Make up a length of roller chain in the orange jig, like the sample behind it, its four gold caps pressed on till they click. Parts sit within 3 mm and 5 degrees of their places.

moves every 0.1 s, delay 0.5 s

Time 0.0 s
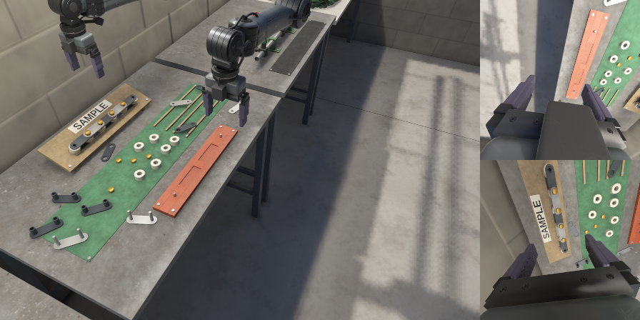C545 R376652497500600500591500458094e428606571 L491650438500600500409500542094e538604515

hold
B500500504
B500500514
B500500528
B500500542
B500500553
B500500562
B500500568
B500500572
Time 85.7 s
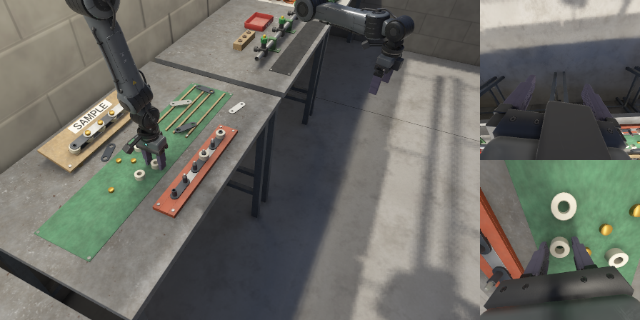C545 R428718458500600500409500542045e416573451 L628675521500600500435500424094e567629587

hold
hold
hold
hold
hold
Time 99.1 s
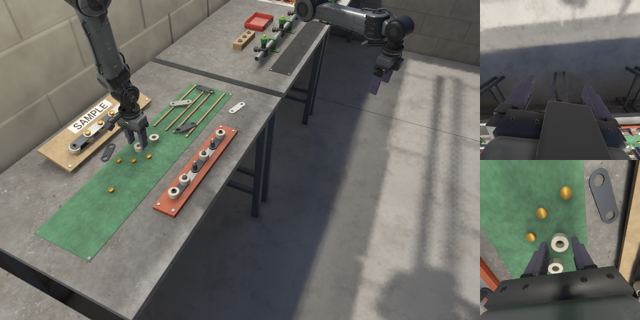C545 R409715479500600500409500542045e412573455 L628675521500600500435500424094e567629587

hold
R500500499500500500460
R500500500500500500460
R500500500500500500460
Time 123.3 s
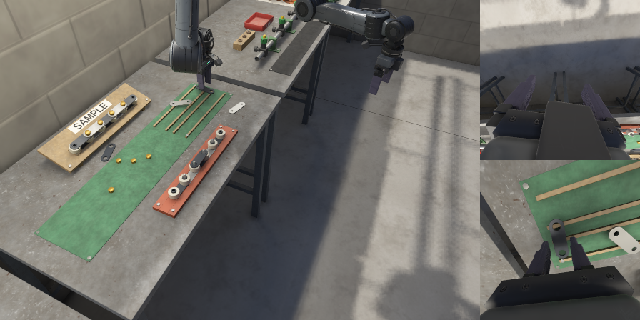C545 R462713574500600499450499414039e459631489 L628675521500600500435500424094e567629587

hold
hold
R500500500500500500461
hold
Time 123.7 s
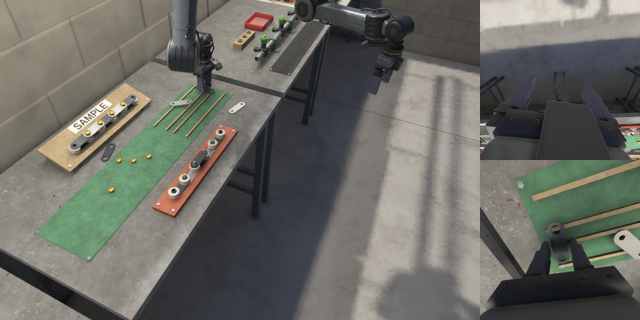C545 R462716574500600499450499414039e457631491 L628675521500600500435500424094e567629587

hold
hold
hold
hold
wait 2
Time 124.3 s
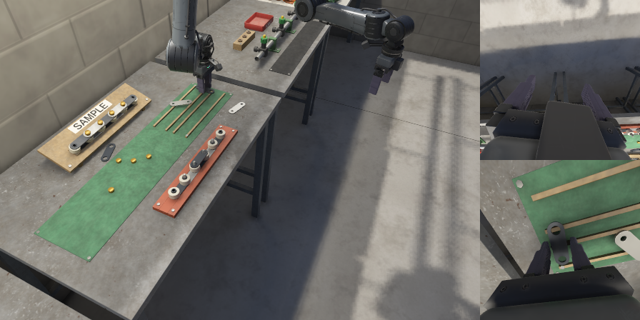C545 R462717574500600499450499414033e456631491 L628675521500600500435500424094e567629587

R501493498500501500500
R501487493500503500500
R503485480500507500500
R505486469500512500500
R506490465500516500500
R506495467500517500500
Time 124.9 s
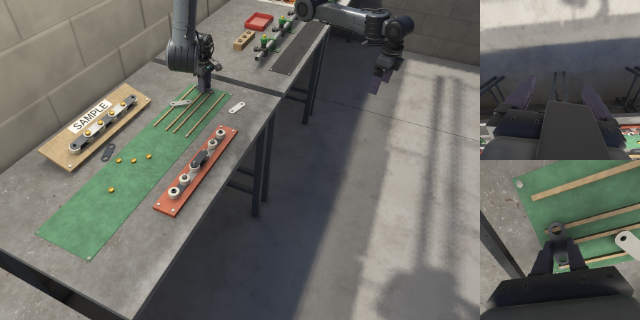C545 R462716574500600499450499414029e457631490 L628675521500600500435500424094e567629587

R506496468500517499500
R505496467500517499500
R506497467500518500500
R505497468500518500500
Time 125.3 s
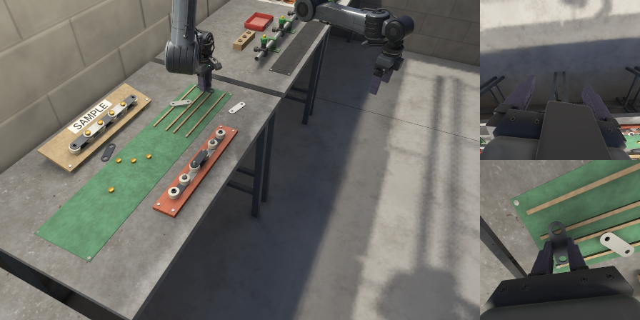C545 R464710564500600499438499421029e454626479 L628675520500600500435500424094e567629587

R505496468500517500500
R507496467500517500500
R506496467500517500500
R505496468500517500500
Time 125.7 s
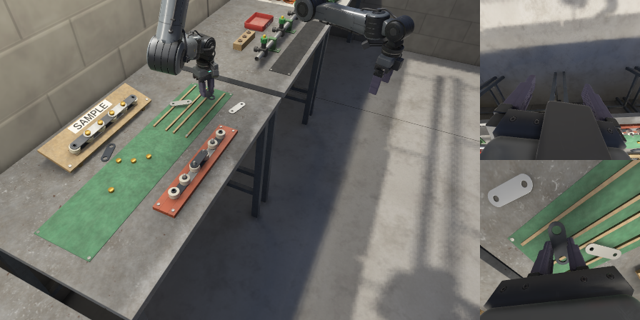C545 R467708549500600500419500441029e442618470 L628675521500600500435500424094e567629587

R506496468499517500500
R506496467499517500500
R506496467500517500500
R505496467500517500500
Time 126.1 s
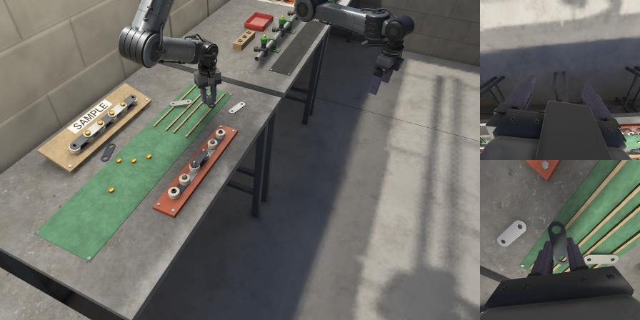C545 R470706535500600500406500465029e429608466 L628675521500600500435500424094e567629587

R505497468500517500500
R506497468500517500500
R506496468500517500500
R506496467500517500500
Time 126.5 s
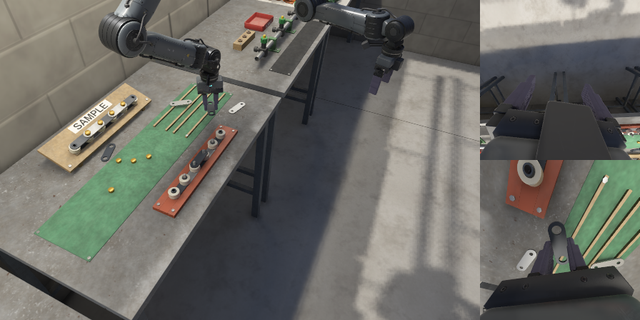C545 R473704519500600499400500494029e421600464 L628675521500600500435500424094e567629587

R506496465500517500500
R506496464500515500500
R505500471500509500500
R504505480500504500500
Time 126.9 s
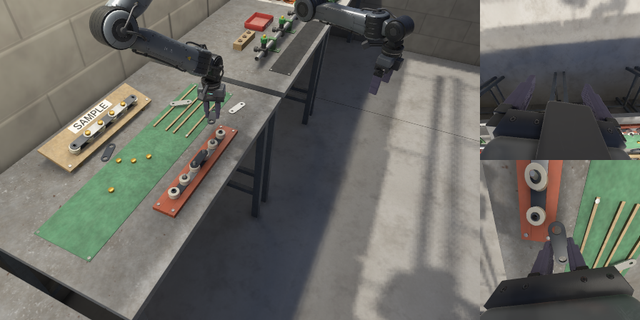C545 R476703504500600500402500520029e420595461 L628675521500600500435500424094e567629587

R502506491500502500500
R500505497
hold
hold
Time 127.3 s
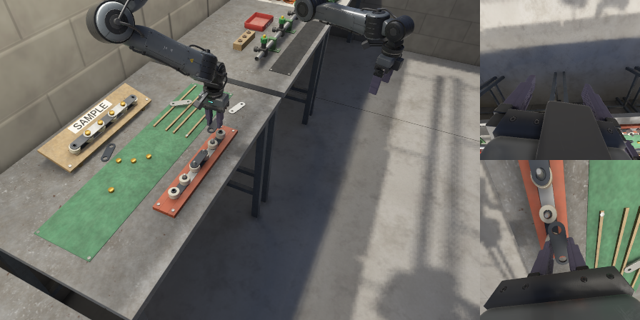C545 R479701491500600500408500539029e420591457 L628675520500600500435500424094e567629587

hold
R500504501
R501508501
R501511501
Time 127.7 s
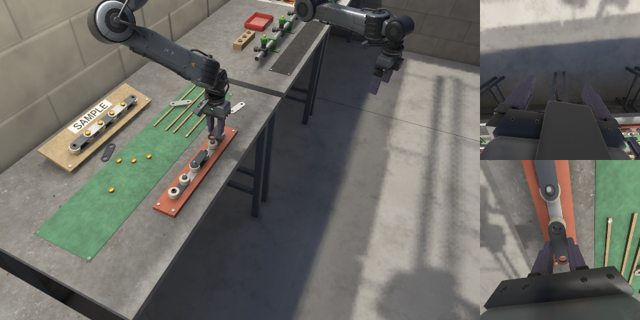C545 R479704487499600500409500542029e421592457 L628675521500600500435500424094e567629587

R500511500
R499509499
R500505500
R500503500
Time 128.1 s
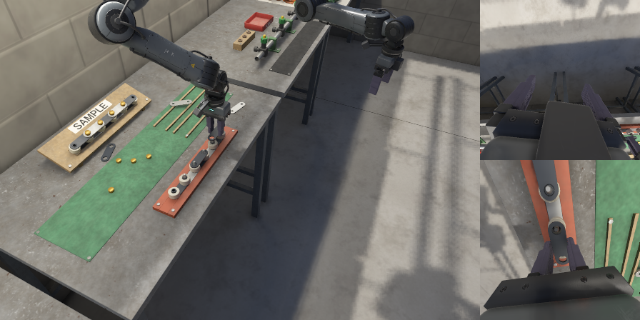C545 R479706487499600500409500541029e421593458 L628675521500600500435500424094e567629587

hold
hold
R500501500500500500510
hold
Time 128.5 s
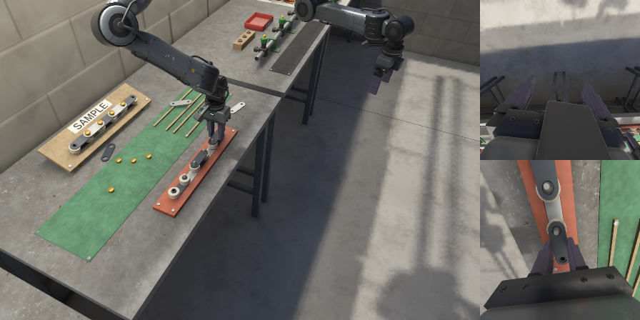C545 R479710487500600500409500542029e421595459 L628675521500600500435500424094e567629587

hold
hold
hold
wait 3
R500491500
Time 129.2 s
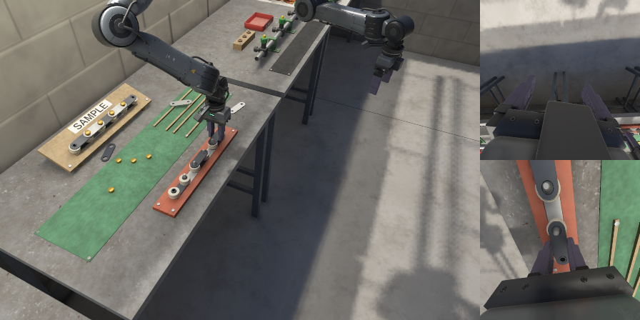C545 R479710487499600500409499542032e422595459 L628675521500600500435500424094e567629587

R497483500
R484482497500499500500
R470486495500498500500
R458494493500496500500
R453501492500495500500
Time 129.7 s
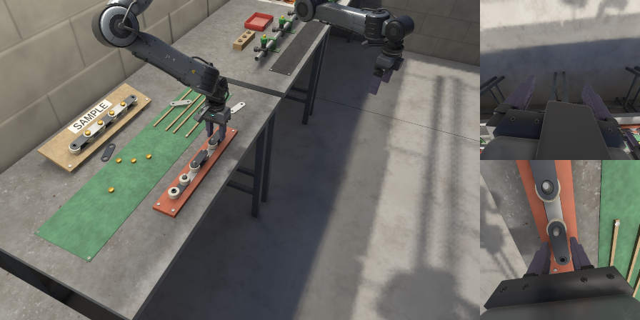C545 R479709488499600500409500541039e421595459 L628675521500600500435500424094e567629587

R451504492500495500500
R451504492500495500500
R451504492500494499500
R450504492500494500500
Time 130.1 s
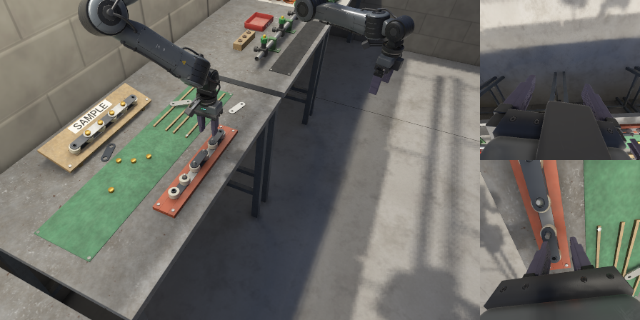C545 R468703485499600500408499538039e415583456 L628675520500600500435500424094e567629587

R450504492500495500500
R451504492500495500500
R451504492500494500500
R451504492500494500500
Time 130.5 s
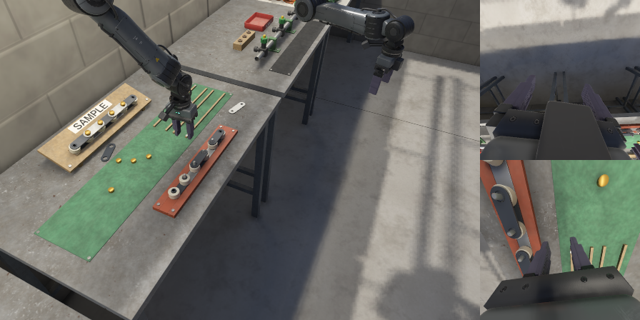C545 R443705481500600500404500529039e411571454 L628675521500600500435500424094e567629587

R451504492500495500500
R451504492500495500500
R451504492500494500500
R451504492500494500500
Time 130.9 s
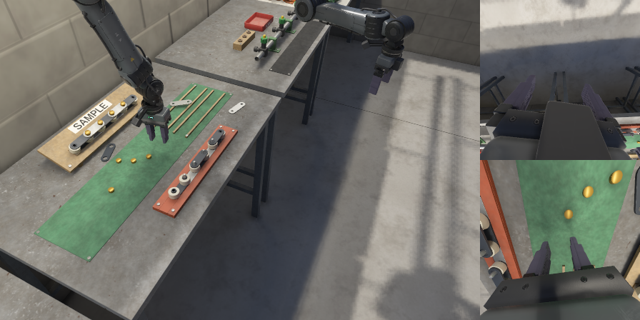C545 R421707476500600500402500521039e409565454 L628675521500600500435500424094e567629587

R452504493500495500500
R455505493500497500500
R467507495500498500500
R481509497
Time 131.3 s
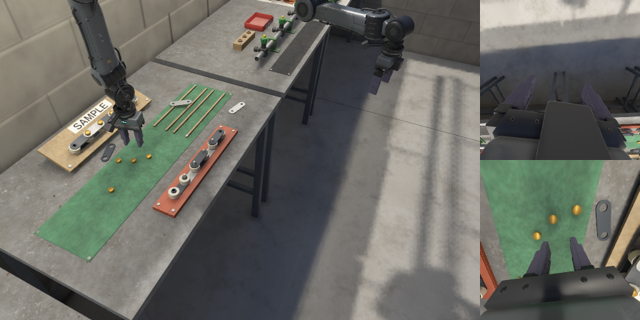C545 R402708473500600500401500514039e408565456 L628675521500600500435500424094e567629587

R492508499
R497505500
hold
hold
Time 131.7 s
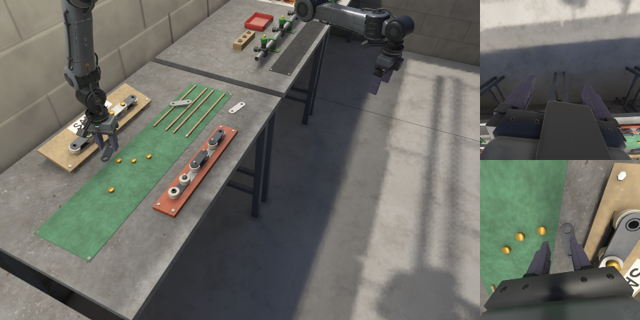C545 R382711469500600501400500508039e406569459 L628675521500600500435500424094e567629587

hold
R500504500499500501500
R500508500
R501511500
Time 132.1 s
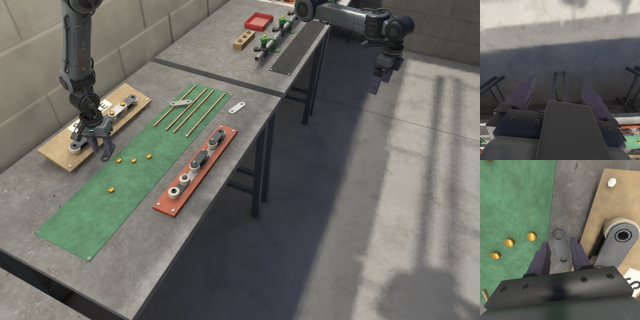C545 R381713469500600501400500508039e405572460 L628675521500600500435500424094e567629587

R500511500
R500510500
R501507500
R501504499
hold
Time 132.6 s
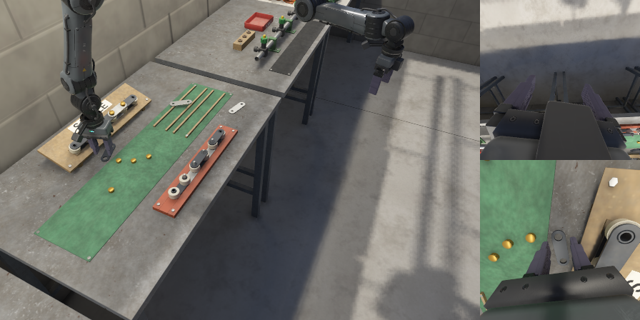C545 R381715469499600500400499508039e405574462 L628675521500600500435500424094e567629587

R500501500500500500460
hold
hold
hold
